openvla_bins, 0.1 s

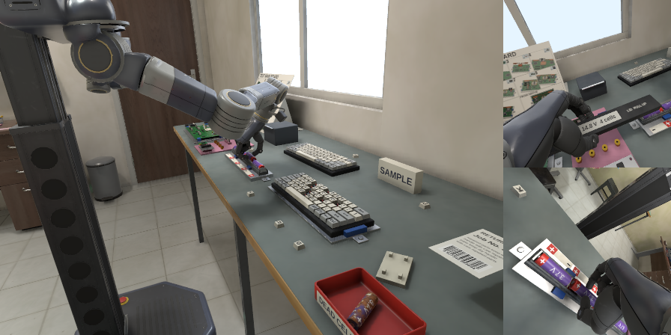R -5 -34 1065, 11 80 59, -92 30 -24, 6, tips 18 32 107, 18 60 109, 7 45 62, -10 43 56, -22 42 51. L -153 -210 1310, 36 93 -3, -91 34 -24, 26, tips 16 -26 125, 24 -66 125, 6 -67 125, -10 -43 56, -22 -42 51. Base. Camera 363, -8 -94 -34

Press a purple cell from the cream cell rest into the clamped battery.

128 131 129 128 128 128 0 128 128 128 128 128 128 128 128 128 128 128 128 128 128 128 128 128 128 128 128 128 29 128 128 128 128 128 128 128 128 128 128 128 128 128 128 128 128 128 128
